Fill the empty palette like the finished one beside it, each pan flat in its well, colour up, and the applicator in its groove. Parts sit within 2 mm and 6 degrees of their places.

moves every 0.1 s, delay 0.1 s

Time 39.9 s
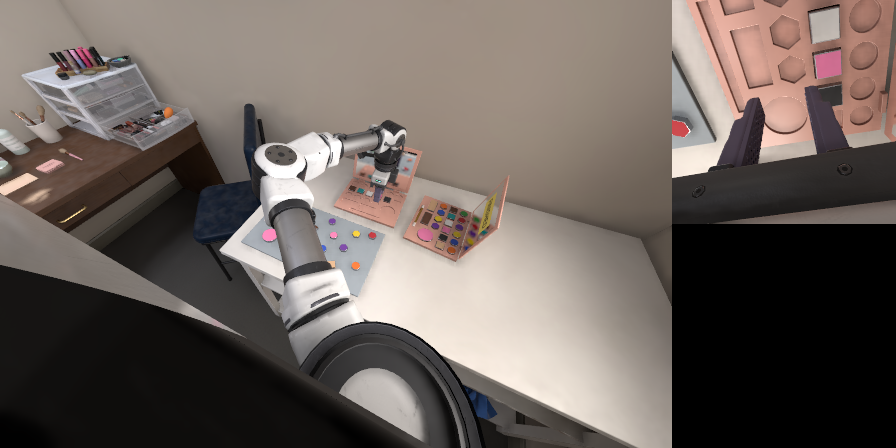C551 R534639392500600500540500592037e472564329

R451499464499497500500e452487467
R451501465499497499500e454492465
R450502465499497500500e457491462
R450502465500497500500e460492460
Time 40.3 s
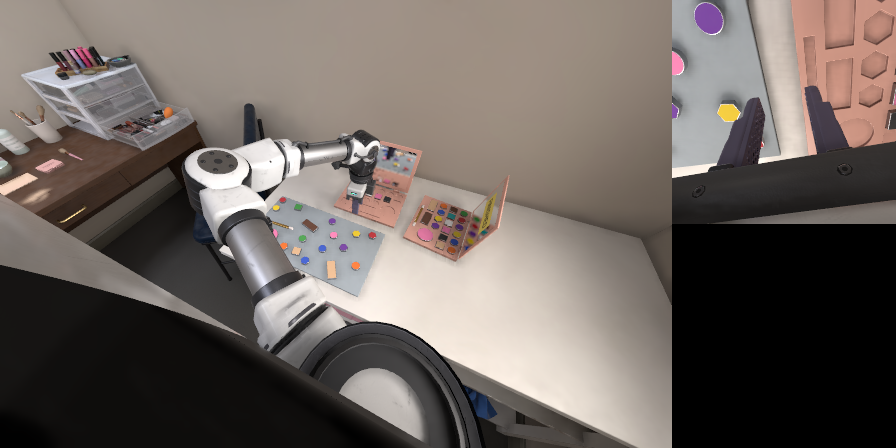C551 R514639377500600500536500593037e452559316

R451503465500497500500e463494458
R451504465500497500500e466494456
R451505465499497500500e469494454
R451505465499497500500e472494452
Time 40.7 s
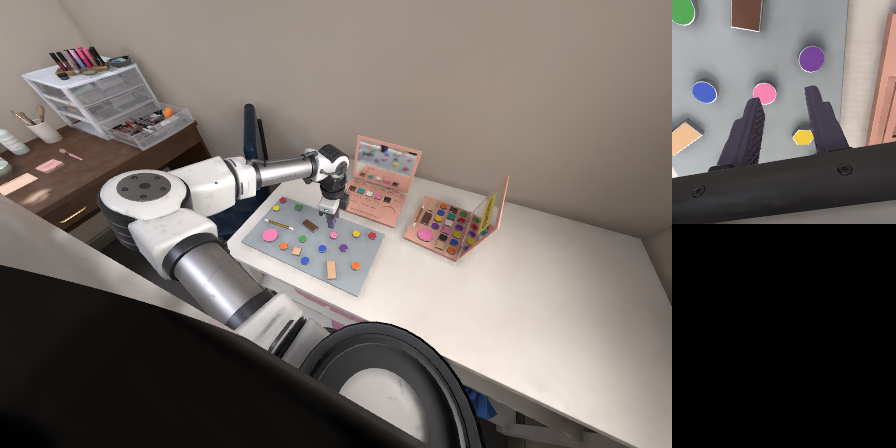C551 R494641363500600501532499595037e437556299

R451507466500497500500e475497451
R453509467500497500500e479499453
R461510473e485500462
R472510480500498500500
